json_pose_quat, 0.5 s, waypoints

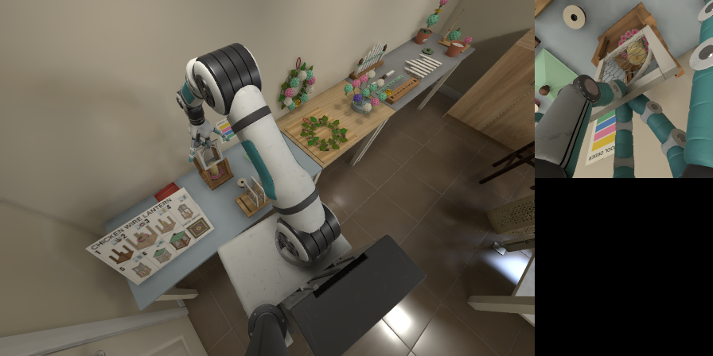R 652 75 348, 0 2 -100, 99 13 1, 4, tips 0 -10 146, 98 -32 141, 6 8 146, -6 9 146, -94 -30 144. Base. Camera 0 152 1067, 43 -27 -86, -53 -85 0
{"arm": {"position": [0.652, 0.075, 0.348], "rotation": [0.004, -0.659, -0.752, -0.007], "gripper": 0.004, "thumb": [0.000, -0.010, 0.146], "index": [0.098, -0.032, 0.141], "middle": [0.006, 0.008, 0.146], "ring": [-0.006, 0.009, 0.146], "little": [-0.094, -0.030, 0.144]}, "base": [0.000, 0.000, 0.000]}

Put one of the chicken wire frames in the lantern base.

{"arm": {"position": [0.652, 0.075, 0.229], "rotation": [0.000, -0.659, -0.752, -0.003], "gripper": 0.002, "thumb": [0.000, 0.011, 0.133], "index": [0.100, -0.033, 0.140], "middle": [-0.005, -0.007, 0.134], "ring": [0.005, -0.006, 0.135]}}
